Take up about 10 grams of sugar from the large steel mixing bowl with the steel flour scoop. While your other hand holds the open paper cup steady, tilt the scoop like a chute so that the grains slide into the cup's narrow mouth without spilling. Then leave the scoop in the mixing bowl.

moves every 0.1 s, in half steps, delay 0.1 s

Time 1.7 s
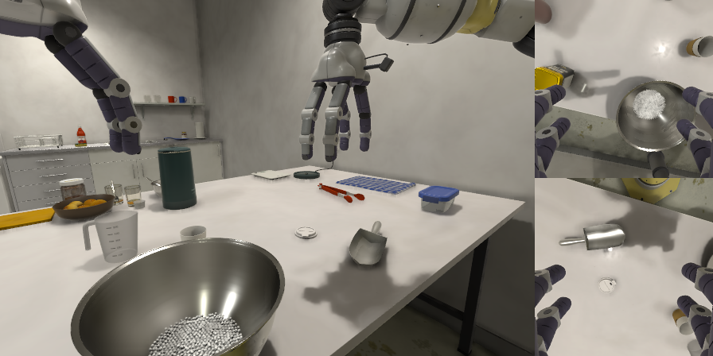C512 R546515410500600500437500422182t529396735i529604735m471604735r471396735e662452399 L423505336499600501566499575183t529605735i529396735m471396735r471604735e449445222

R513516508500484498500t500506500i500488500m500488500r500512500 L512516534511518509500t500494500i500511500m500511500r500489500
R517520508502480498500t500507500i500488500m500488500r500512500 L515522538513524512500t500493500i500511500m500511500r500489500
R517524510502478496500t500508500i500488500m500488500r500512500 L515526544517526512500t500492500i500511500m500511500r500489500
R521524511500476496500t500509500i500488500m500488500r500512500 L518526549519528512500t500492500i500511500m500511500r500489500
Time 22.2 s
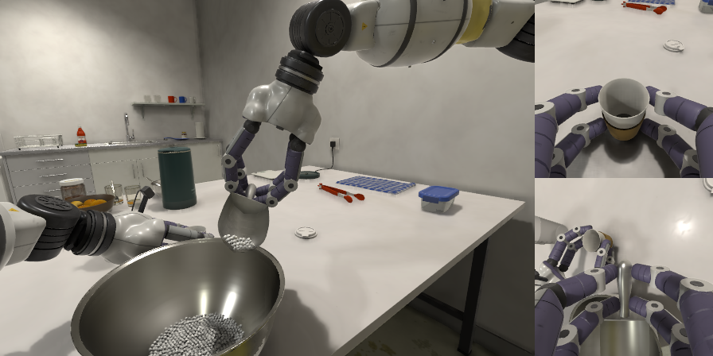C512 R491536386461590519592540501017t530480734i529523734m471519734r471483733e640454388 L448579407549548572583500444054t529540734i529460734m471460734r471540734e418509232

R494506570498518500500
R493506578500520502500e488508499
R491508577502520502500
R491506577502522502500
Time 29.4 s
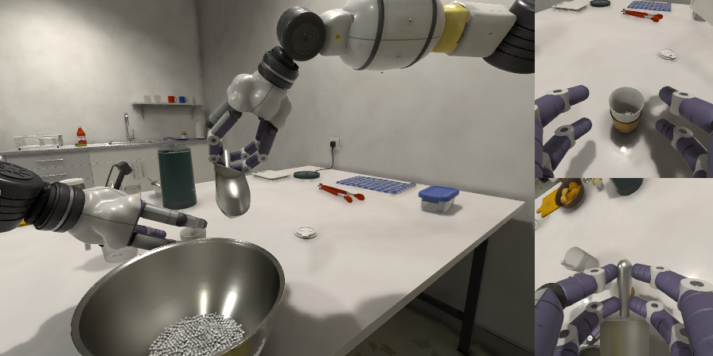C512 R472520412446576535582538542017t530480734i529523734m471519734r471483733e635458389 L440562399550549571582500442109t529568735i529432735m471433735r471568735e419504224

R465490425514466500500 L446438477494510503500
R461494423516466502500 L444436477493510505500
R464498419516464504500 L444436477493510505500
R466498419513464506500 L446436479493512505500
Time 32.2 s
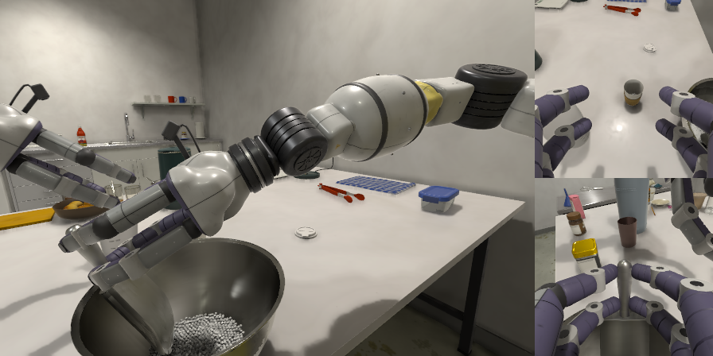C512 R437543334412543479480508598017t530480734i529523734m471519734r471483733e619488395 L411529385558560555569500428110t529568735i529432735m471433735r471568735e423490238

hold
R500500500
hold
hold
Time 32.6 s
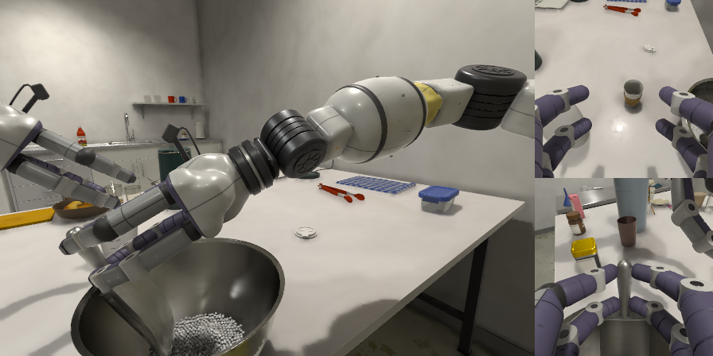C512 R437544334412543479480508598017t530480734i529523734m471519734r471483733e619488395 L411529385558560555569500428110t529568735i529432735m471433735r471568735e423490238

hold
hold
hold
hold
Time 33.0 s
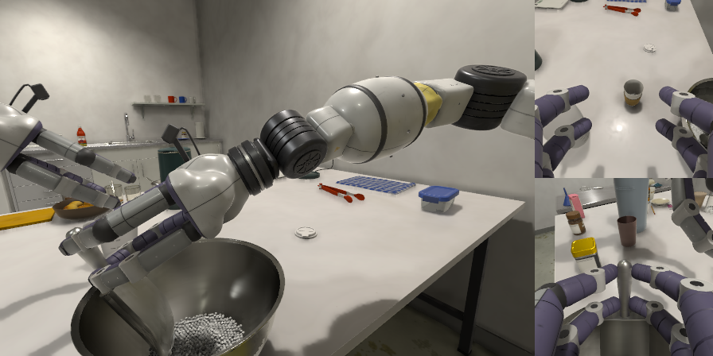C512 R437544334412543479480508598017t530480734i529523734m471519734r471483733e619488395 L411529385558560555569500428110t529568735i529432735m471433735r471568735e423490238

hold
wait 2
Rt500517493i500474490m500478491r500522491
Rt500502499i500497499m500498499r500502499
Rt500498500i500502500m500502500r500498500
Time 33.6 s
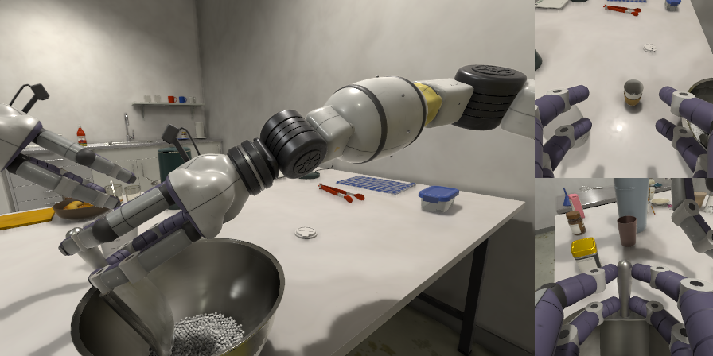C512 R437544334412543479480508598018t530480734i529523735m471519734r471482733e619488395 L411529385558560555569500428110t529568735i529432735m471433735r471568735e423490238

Rt500496500i500504500m500503500r500496500
Rt500491500i500508500m500509500r500490500
Rt500488500i500511499m500513500r500485500
Rt500492500i500506499m500510500r500489500
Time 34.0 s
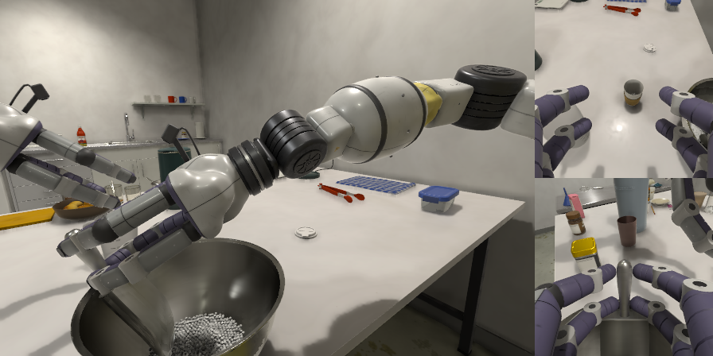C512 R437544334412543479480508598032t530472734i529530735m471526734r471475734e619488395 L411529385558560555569500428110t529568735i529432735m471433735r471568735e423490238

Ri500502500r500495501
Rr500499501
hold
R502498500
R508496503
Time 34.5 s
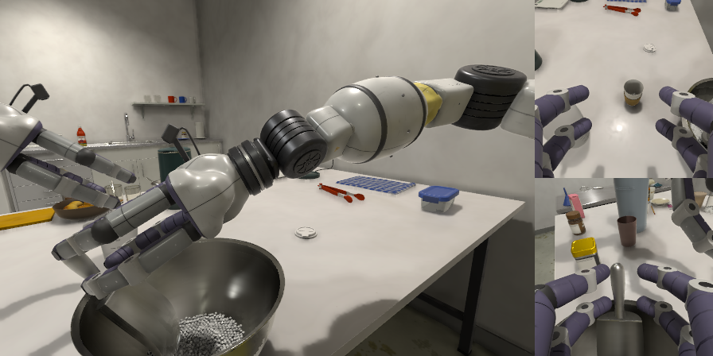C512 R437544334412543479480508598041t530466734i529534735m471533734r471467735e619488395 L411529385558560555569500428110t529568735i529432735m471433735r471568735e423490238

R518492504
R533484508
R543474509
R549464512e546468522
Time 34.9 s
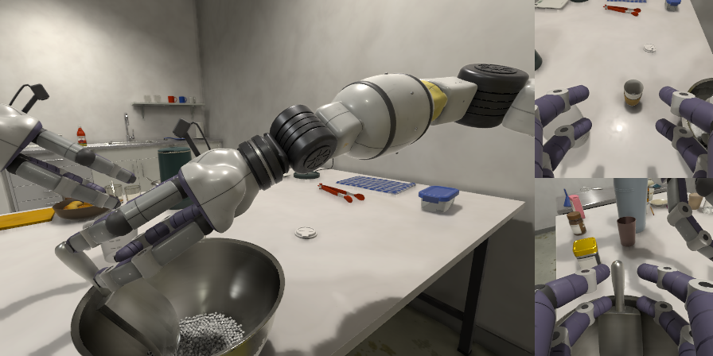C512 R442541335412543479480508598041t530466734i529534735m471533734r471467735e622487398 L411529385558560555569500428110t529568735i529432735m471433735r471568735e423490238

R547452510500498500500e547456514
R541434509e544446503
R534426506e541444497 L500500500
R528422503e535448494
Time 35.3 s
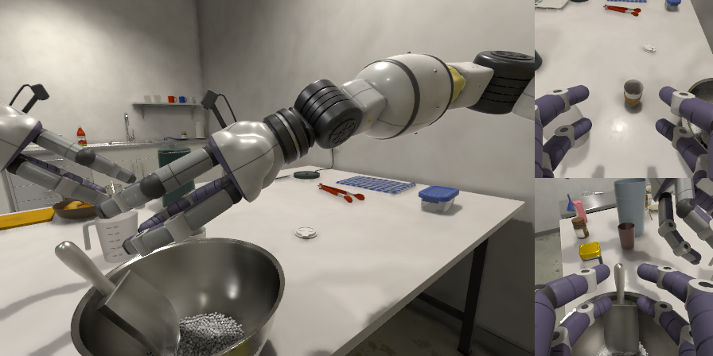C512 R453527338412542479480507598041t530466734i529534735m471533734r471467735e635476401 L411529385558560555569500428110t529568735i529432735m471433735r471568735e423490238

R520436502
R512460501
R506480503
R502492502
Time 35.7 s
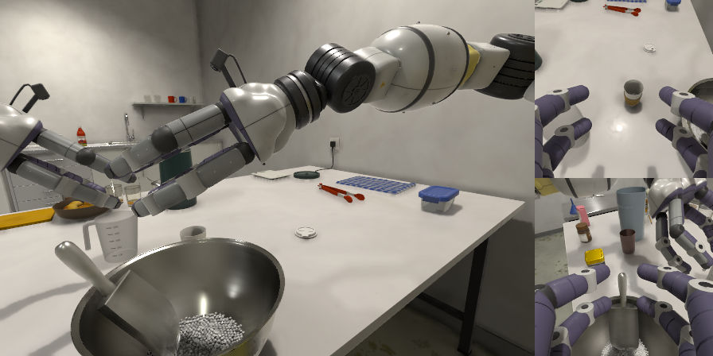C512 R456518338412543479480507598041t530466734i529534735m471533734r471467735e639471401 L411529385558560555569500428110t529568735i529432735m471433735r471568735e423490238

hold
hold
hold
hold
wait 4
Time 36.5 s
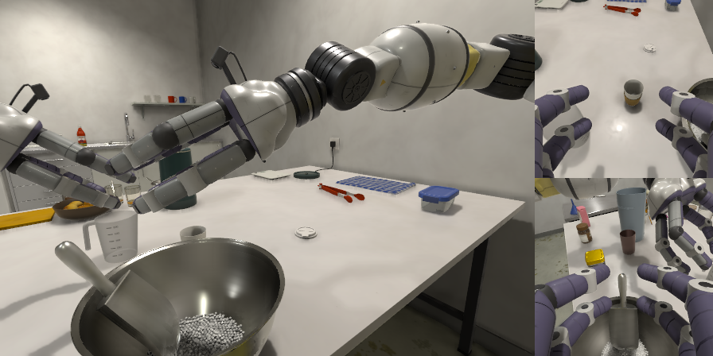C512 R456517338412543479480507598041t530466734i529534735m471533734r471467735e639471401 L411529385558560555569500428110t529568735i529432735m471433735r471568735e423490238

hold
hold
hold
hold
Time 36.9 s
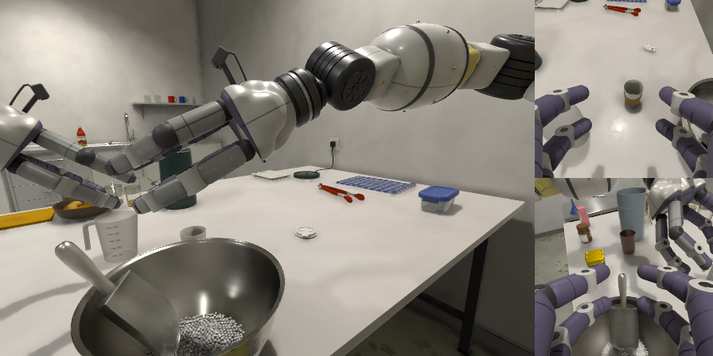C512 R456517338412543479480507598041t530466734i529534735m471533734r471467735e639471401 L411529385558560555569500428110t529568735i529432735m471433735r471568735e423490238

hold
hold
hold
hold
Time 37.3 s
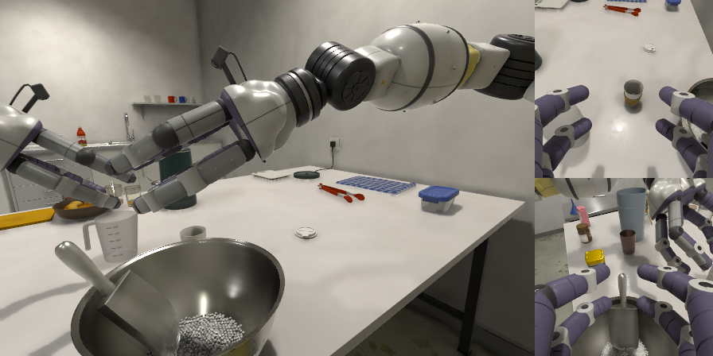C512 R456517338412543479480507598041t530466734i529534735m471533734r471467735e639471401 L411529385558560555569500428110t529568735i529432735m471433735r471568735e423490238

hold
hold
hold
hold
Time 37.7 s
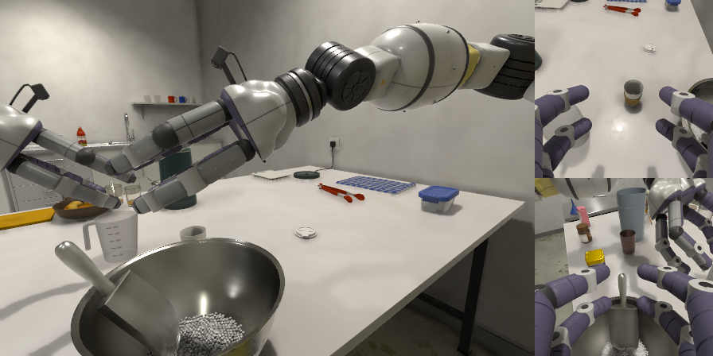C512 R456517338412543479480507598041t530466734i529534735m471533734r471467735e639471401 L411529385558560555569500428110t529568735i529432735m471433735r471568735e423490238

done
